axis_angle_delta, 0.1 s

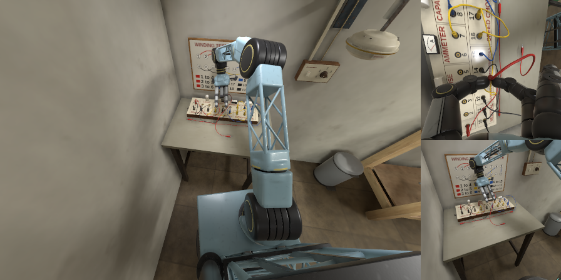R 806 6 149, -36 -11 -93, -89 33 31, 3, tips 0 -15 158, 30 112 167, 0 11 161, -30 121 159. Base. Camera 13 195 787, 58 -7 -81, -12 -99 0

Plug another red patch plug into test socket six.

position: 3.5 -3.4 -1.6; rotation: -0.52 -0.41 0.74 14.8; gripper: 0.0; thumb: 0.0 1.3 -0.9; index: 0.0 0.4 -0.3; middle: 0.0 -2.1 -1.5; ring: 0.0 0.3 -0.3
base: 0.0 0.0 0.0
